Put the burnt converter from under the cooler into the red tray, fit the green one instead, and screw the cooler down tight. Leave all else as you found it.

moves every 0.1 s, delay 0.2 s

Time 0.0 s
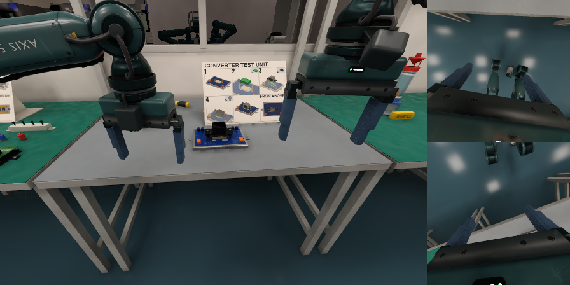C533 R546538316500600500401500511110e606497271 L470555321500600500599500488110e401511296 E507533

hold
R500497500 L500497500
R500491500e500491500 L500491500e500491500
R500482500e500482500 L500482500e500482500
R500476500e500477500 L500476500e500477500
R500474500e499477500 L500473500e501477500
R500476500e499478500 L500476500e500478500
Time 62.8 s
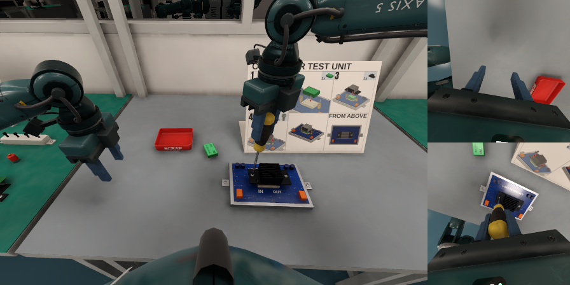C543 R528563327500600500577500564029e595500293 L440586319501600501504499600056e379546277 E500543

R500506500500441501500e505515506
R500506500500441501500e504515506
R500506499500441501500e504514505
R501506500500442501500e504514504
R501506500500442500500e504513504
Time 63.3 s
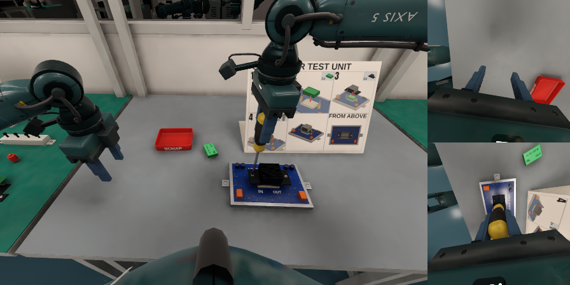C543 R528563327500600500470500595029e597508296 L440586319501600501504499600056e379546277 E500543

R501506500500442500500e504513504
R501506500500442500500e503513504
R501506500500441500500e503513504
R501506500500441500500e502512504
R501506501500442500500e502511503
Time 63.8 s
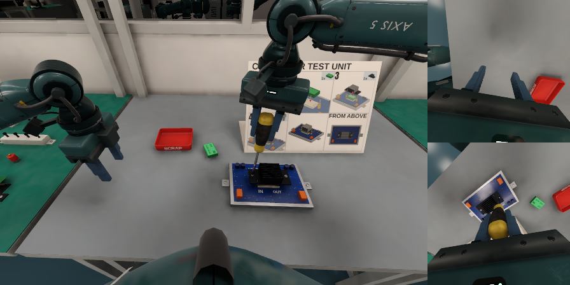C543 R528563326500600500402500519029e599513298 L440585319501600501504499600056e379546277 E500543

R501504501500446500500e502509502
R501499501500465500500
R500494500500491500500
R500493500500522500500
R499496500500546500500
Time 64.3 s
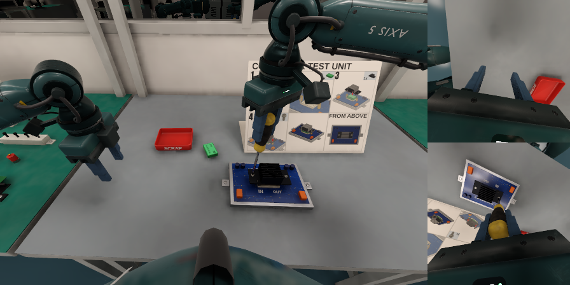C543 R529563326500600500419500441029e599516299 L440586319501600500504500600056e379546277 E500543

R499499500500557500500e499489496
R499500500500559500500
R500499500500559500500
R500499501500559500500e498488496
R499500501500559500500
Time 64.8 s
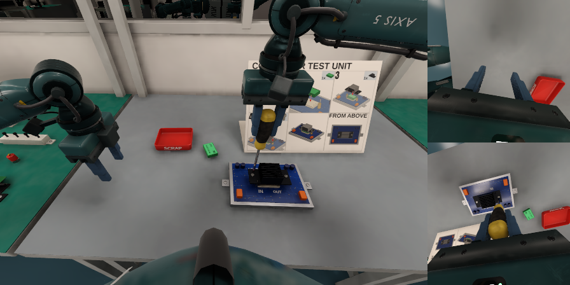C543 R528561326500600500401500514029e598512297 L440585319501600500504500600056e379546277 E500543

R499500500500559500500
R500500501500560500500e498488495
R500500501500559500500
R500500501500560500500
R500500501500560500500e496486493
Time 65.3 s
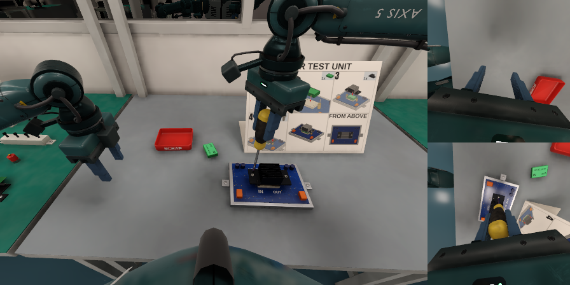C543 R528561327500600500467500595029e597506295 L440586319501600500504500600056e379546277 E500543

R501499501500559500500
R501499500500559499500
R501500500500560499500e494485493
R500500500500560500500
R500499500500559500500
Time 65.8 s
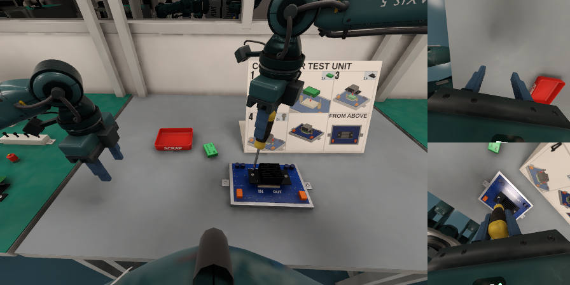C543 R529561327500600500577500564029e595498291 L440585319501600500504500600056e379546277 E500543

R501500500500559500500e492484492
R501500500500560499500
R501500500500559499500
R500500500500559500500
R500499500500556500500e494491494
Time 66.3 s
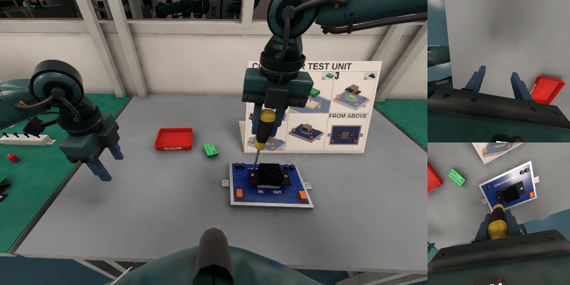C543 R529561327500600500595500470029e592491288 L440586319501600500504500600056e379546277 E500543

R500499500499535500500
hold
hold
R500500499500500500500
hold
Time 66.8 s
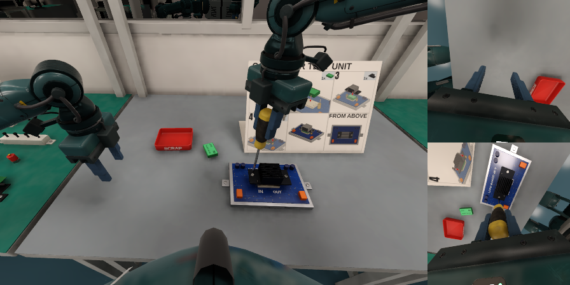C543 R529561327500600500549500413029e589487285 L440586319501600500504500600056e379546277 E500543

hold
hold
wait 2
R500504500500497500500
R500508500501493500500
R500508500501487500500
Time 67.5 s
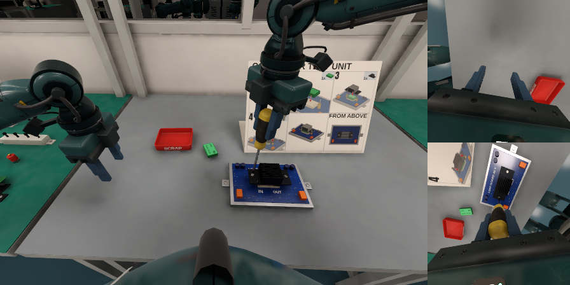C543 R529562327500600500550500414029e589487286 L440586319501600500504500600056e379546277 E500543

R500506500500481500500
R500506501500466500500
R500506501500451500500
R500506501500444500500
R500506500500443501500
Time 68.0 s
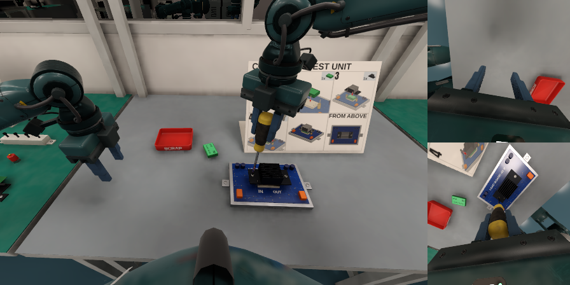C543 R529563327501600500581500441029e591490288 L440586319501600501504499600056e379546277 E500543

R500506500500442501500
R500506500500442501500e506514507
R500506500500442500500
R500506500500443500500
R501506500500443500500
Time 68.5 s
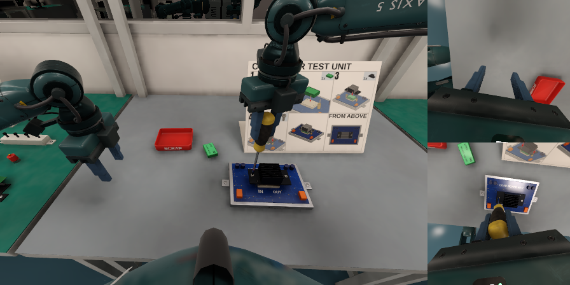C543 R528563327500600500591499541029e595498292 L440586319501600501504499600056e379546277 E500543

R501506500500443501500e505514505
R501506500500442500500e504513505
R500506500500442500500e503513505
R500506500500442500500e503513505
R501506500500442500500e503513505
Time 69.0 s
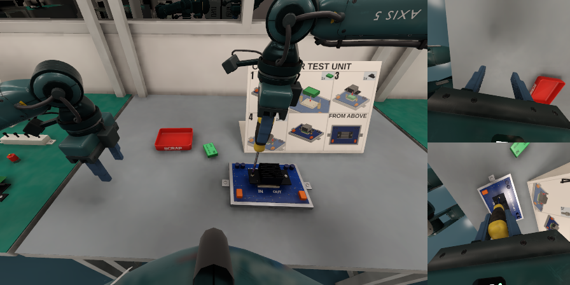C543 R528563327500600501509499600029e597505295 L440586319501600501504499600056e379546277 E500543

R501506500500443500500e503513505
R501506500500442500500e504513504
R501506500500442500500e503512504
R501506500500442500500e502512504
R501506500500443500500e501512504
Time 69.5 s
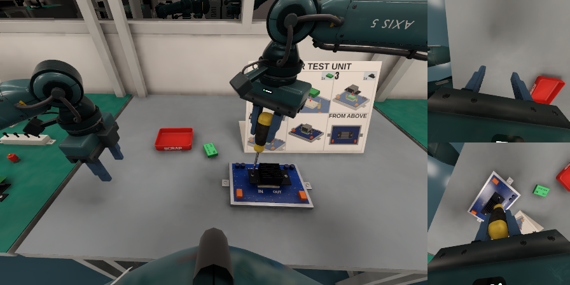C543 R528563326500600501412500548029e599512298 L440586319501600501504499600056e379546277 E500543

R501505500500443500500e502512503
R501505501500443500500e502511503
R501504501500446500500e501510503
R501499501500465500500
R500493500500491500500
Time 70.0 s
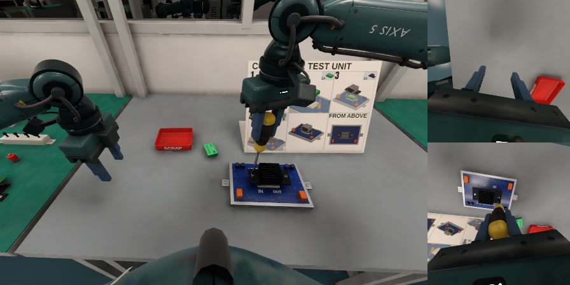C543 R529563326500600501410500457029e599516299 L440585319501600500504499600056e379546277 E500543

R500493500500522500500
R499496500500546500500
R499499500500557500500e498488497
R499500500500559500500
R499500500500559500500
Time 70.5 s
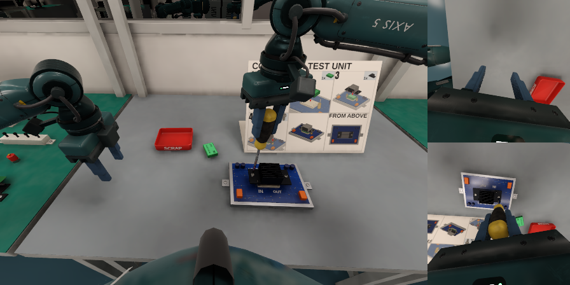C543 R529561326500600500402500481029e599515298 L440585319501600500504500600056e379546277 E500543

R500500500500559500500e498488495
R500500501500559500500
R500499501500559500500
R500500501500559500500e498488495
R500500501501560500500
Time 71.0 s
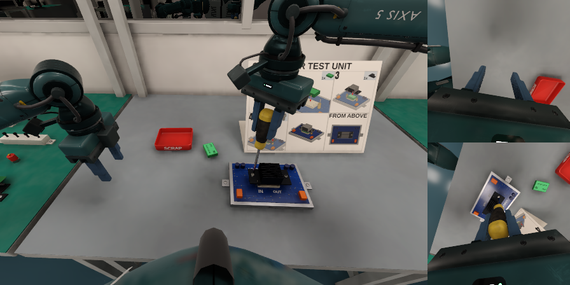C543 R528561326500600500439500579029e598509296 L440585319501600500504500600056e379546277 E500543

R499500500500559500500
R500500500500559500500e496486494
R501499501500560500500
R500499501500560500500
R500500501500559500500
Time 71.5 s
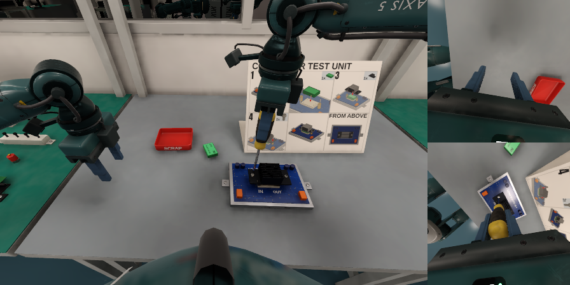C543 R529561327500600500552500585029e596501293 L440585319501600500504500600056e379546277 E500543

R501500501500559499500e494485493
R501500500500559499500
R501500500500559500500
R501500500500560500500e492484490
R501499499500559500500
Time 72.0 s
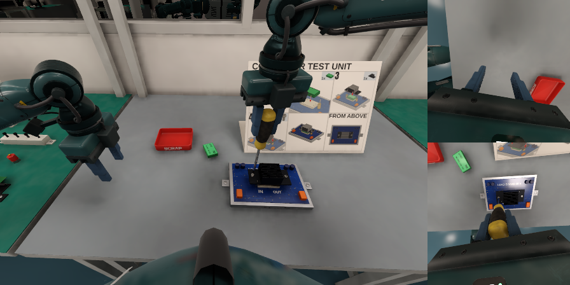C543 R529561327500600500600500503029e594495290 L440586319501600500504500600056e379546277 E500543

R500499499500559499500
R500500499500555499500
R500500500500535500500
R500500500500513500500
hold
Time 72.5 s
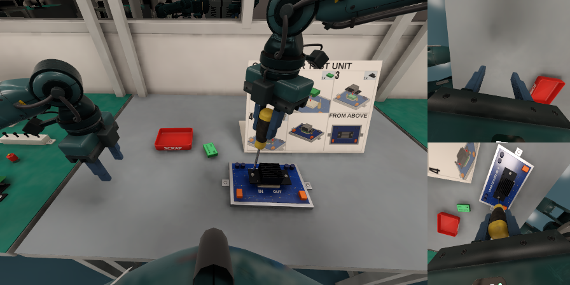C543 R529561327500600501551500414029e589486285 L440585319501600500504500600056e379546277 E500543

hold
R500499500500500500500
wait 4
R500505500
R500509500
R500508500500493500500e506511509
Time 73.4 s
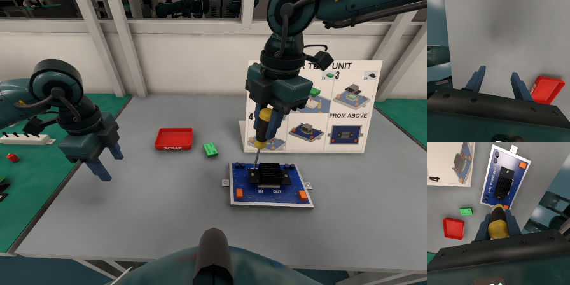C543 R529561327500600501549500413029e589486285 L440585319501600500504500600056e379546277 E500543

R500506501500483500500
R500506501500466501500
R500506501500450501500
R500506501500443501500
R500506501500442501500
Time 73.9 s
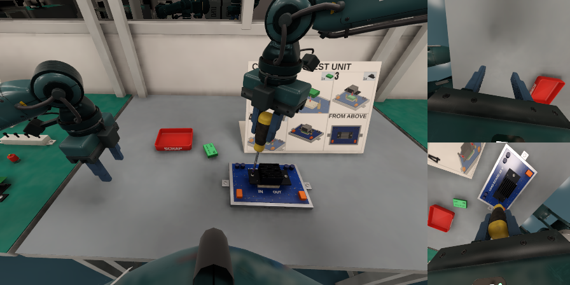C543 R529563327501600500577500436029e591491288 L440586319501600501504499600056e379546277 E500543

R500506500500442501500e506514507
R500506500500442500500
R500506500500442500500
R500506500500441500500
R500506500500442501500e505514505
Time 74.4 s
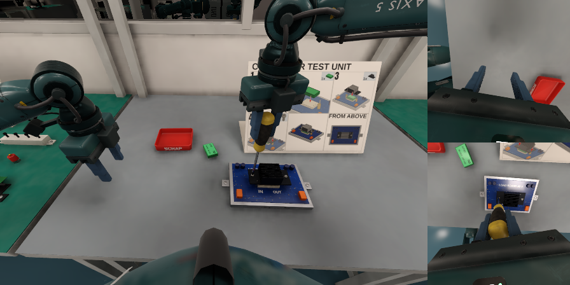C543 R528563327501600500593499536029e595499292 L440586319501600501504499600056e379546277 E500543

R500506500500442501500e504513505
R500506500500441500500e504513505
R501506500500441500500e504513505
R501506500500441500500
R501505500500442500500
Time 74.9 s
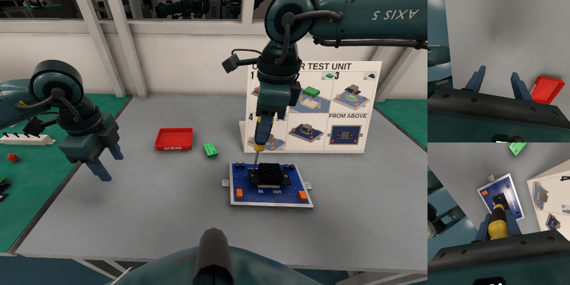C543 R528563327501600500513500599029e597505295 L440585319501600501504499600056e379546277 E500543

R501505500500442500500
R501505500500442500500e503511503
R501505500500441500500e502505501
R501505500500442500500e502505501
R501505500500441500500e502509503
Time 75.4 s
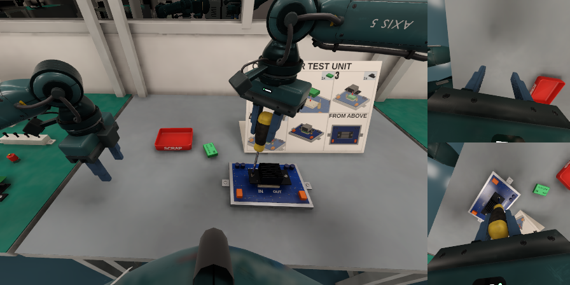C543 R528563326500600500419500559029e598511297 L440585319501600500504499600056e379546277 E500543

R501505500500441500500e501511504
R501505500500441500500e501512504
R501504501500445500500e502511503
R501499501500465500500e501505501
R500493501500491500500
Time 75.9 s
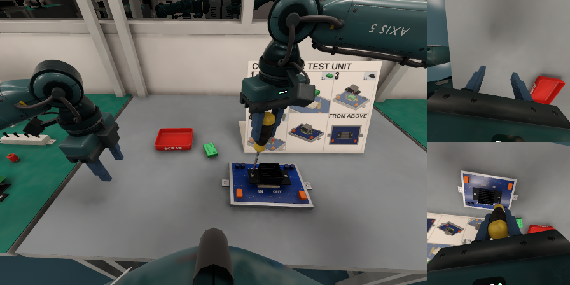C543 R529563326500600501410501457029e599515299 L440586319501600501504499600056e379546277 E500543

R500492500500522500500
R499496499500546500500
R499500500500557500500e499488496
R499500500500559500500
R499499500500560500500
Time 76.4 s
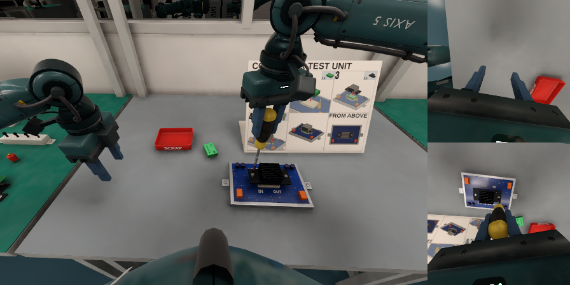C543 R529561326500600500402500481029e599514298 L440585319501600500504500600056e379546277 E500543

R500500500500559500500
R500500501500559500500
R500500501500559500500
R499499501500559500500
R500499501501560500500e497487495
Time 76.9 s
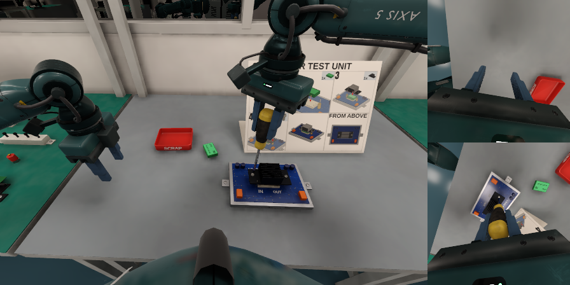C543 R528561326500600500439500579029e598509296 L440585319501600500504500600056e379546277 E500543

R500500501501560500500
R500500500500559500500
R500500501500559500500e496487494
R500500501500560500500
R500499500500560500500
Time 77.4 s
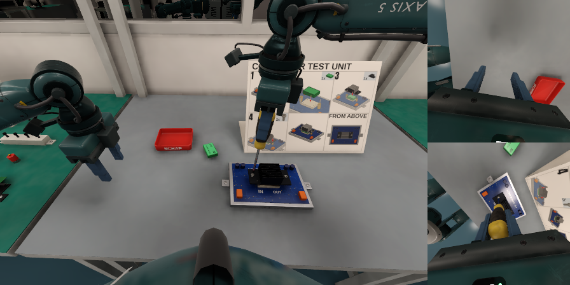C543 R528561327500600500552500585029e596502293 L440586319501600500504500600056e379546277 E500543

R501499500500559500500e494485493
R501500500500559499500
R501500500500559499500
R501500500500559500500e492484491
R501500500500560500500
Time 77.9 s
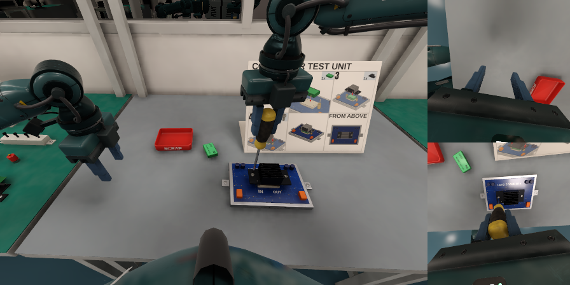C543 R529561327501600500600499503029e594496291 L440586319501600500504500600056e379546277 E500543

R500499500500559500500
R500500500500555500500
R500500500500535500500
hold
R500500500500502500500
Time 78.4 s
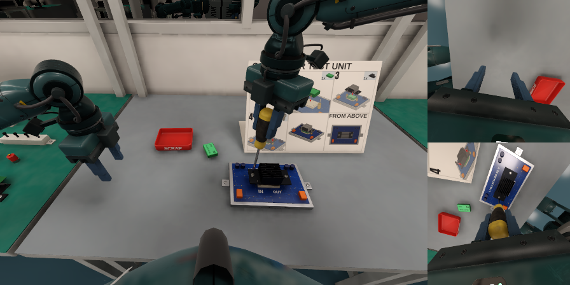C543 R529561327500600500553500415029e590488286 L440585319501600500504500600056e379546277 E500543

hold
hold
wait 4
R501504500500498500500
R501508500500495500500
R501508500500490500500
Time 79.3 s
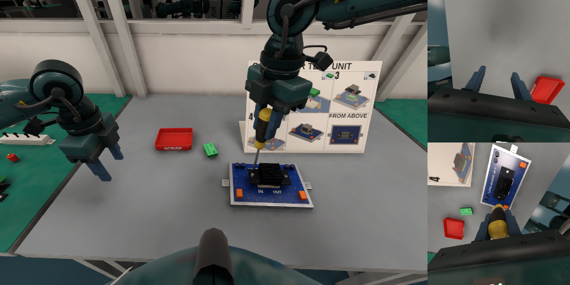C543 R529561327500600500549500413029e589487285 L440585319501600500504500600056e379546277 E500543

R500506500500482500500
R500505500500466500500e504508506
R500505500500451500500e506512508
R500505500500443500500e508516509
R500505500500443500500e508517509
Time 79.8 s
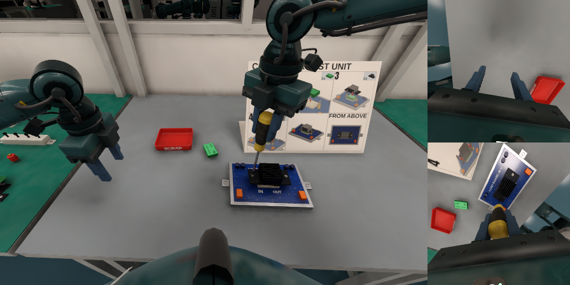C543 R529563327500600500573500431029e591490288 L440586319501600501504499600056e379546277 E500543

R500505500500442500500e507517509
R500505500500443500500e506516508
R500505500500442500500e506516508
R500505500500441500500e505515507
R500505500500442500500e505514507
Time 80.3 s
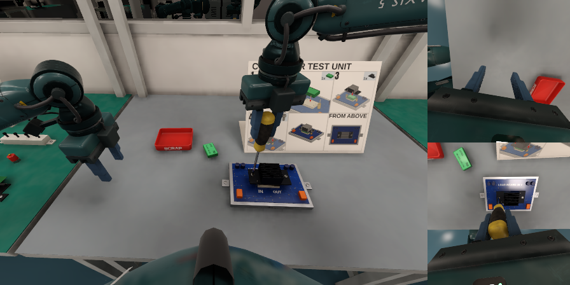C543 R528563327500600501596499528029e595498292 L440586319501600500504499600056e379546277 E500543

R501505500500443500500e505514506
R501505500500442500500e505515506
R501505500500442500500e504514505
R501505499500442500500e503512505
R501505499500442500500e503512505
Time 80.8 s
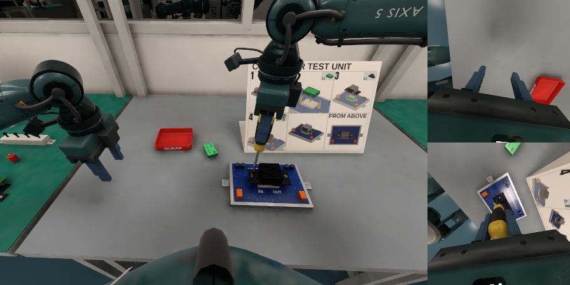C543 R528563327500600500511500599029e597506295 L440586319501600500504499600056e379546277 E500543

R501505499500442500500e502513505
R501505500500442500500e501513505
R501505500500441500500e502512504
R501505500500442500500e502512504
R501505500500442500500e502512504
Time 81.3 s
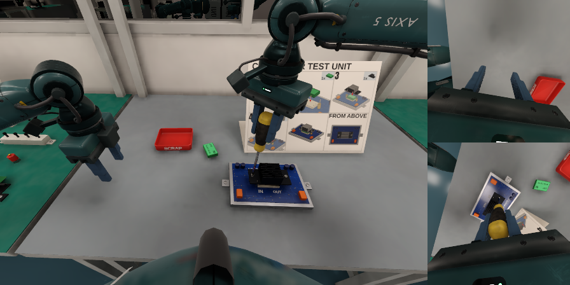C543 R528563326500600501425500566029e599510297 L440586319501600500504500600056e379546277 E500543

R501505500500442500500e501511504
R501505500500442500500e500511504
R501504500500446500500e501510503
R501499500500466500500
R500493500500491500500
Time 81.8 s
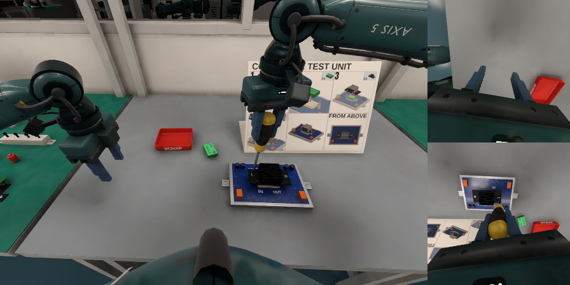C543 R529563326500600501406500466029e599515299 L440586319501600501504499600056e379546277 E500543

R500492500500522499500
R499495500500546499500
R499499500500557500500e499489496
R499500500500559501500
R499500500500558501500
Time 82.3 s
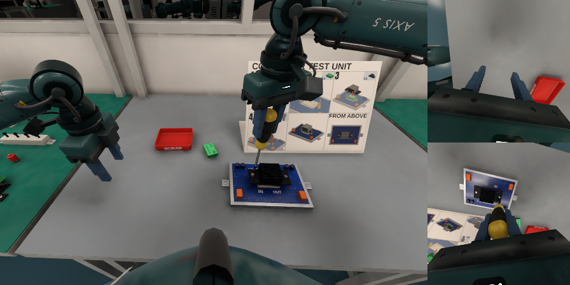C543 R529561326501600500404501471029e599515298 L440586319501600500504500600056e379546277 E500543

R500500500500558500500e498488496
R500500501500559500500
R499499500500559500500
R499500500500559500500e497488495
R500500501500560500500
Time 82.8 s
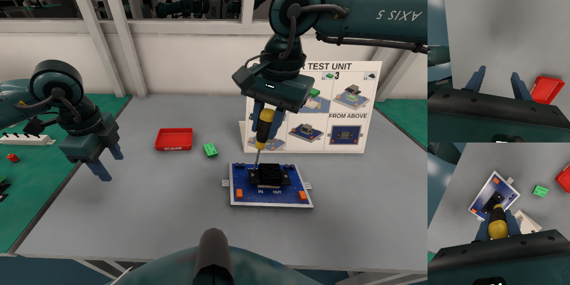C543 R529561326500600500430500572029e598509296 L440586319501600500504499600056e379546277 E500543

R500500501500560500500
R500500501500559500500e496486494
R500499501500559500500
R500499501500560499500
R501500501500560499500e494486493
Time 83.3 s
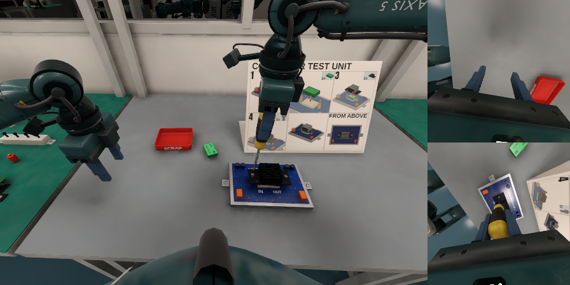C543 R528561326500600500532500595029e597502293 L440585319501600500504500600056e379546277 E500543

R501500501500560500500
R501499500500559500500
R501500500500558499500e492484492
R500500500500559499500
R500500500500559500500
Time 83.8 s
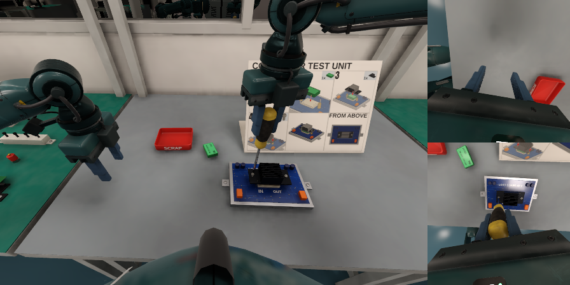C543 R529560327500600500599500514029e594495290 L440585319501600500504500600056e379546277 E500543

R501500499500559500500e490483490
R501499499500556499500
R500499500500535499500e496494496
hold
hold
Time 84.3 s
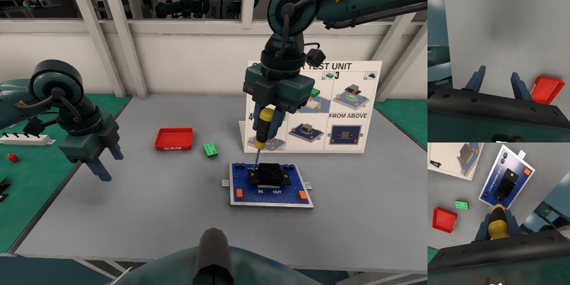C543 R529561327501600500559500419029e589486285 L440586319501600500504500600056e379546277 E500543

R500499500500500500500
hold
hold
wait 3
R500505500
R500509499500499501500
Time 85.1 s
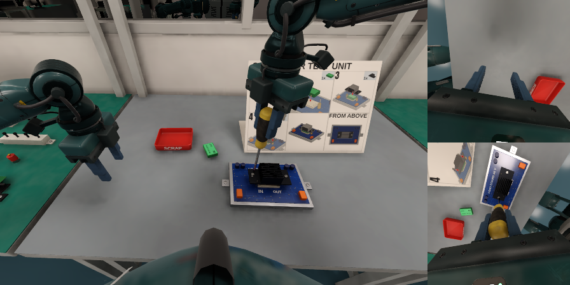C543 R529560327501600500549500413029e589486285 L440585319501600500504500600056e379546277 E500543

R500509500500493501500
R500506500500483500500
R500506500500466500500
R500506501500450500500
R500506501500443500500e509516510
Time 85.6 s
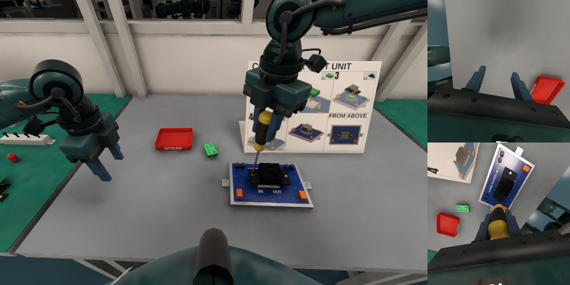C543 R529562327500600501564500423029e590488286 L440585319501600501504499600056e379546278 E500543

R500506500500442501500e508516509
R500506500500442501500e508516508
R500506500500442500500e507516508
R500506500500442500500e506516508
R500506500500442500500e506516508
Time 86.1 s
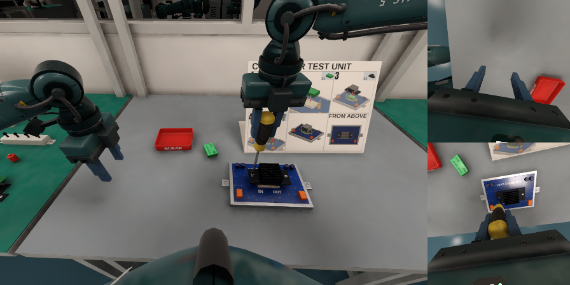C543 R528563327500600501597499526029e594497291 L440586319501600500504499600056e379546277 E500543

R500506500499442500500e506516507
R501506500499441500500e505515506
R501506499500442500500e505514505
R501506499500442500500e505514506
R501506500499441500500e504514506
